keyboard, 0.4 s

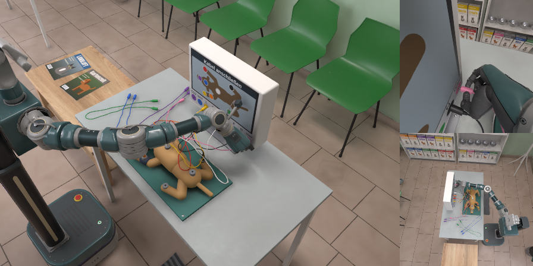R 193 1093 940, 28 84 46, 66 18 -73, 1, tips 16 35 105, 19 58 108, 7 45 63, -10 43 56, -22 41 51. Base. Camera 1209, 0 74 67, 100 0 0

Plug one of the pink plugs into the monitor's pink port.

> d6 r2 w9 x1 thumb 1 1 -1 index 1 -2 -1 middle 0 0 -1 B 0 0 -0.1
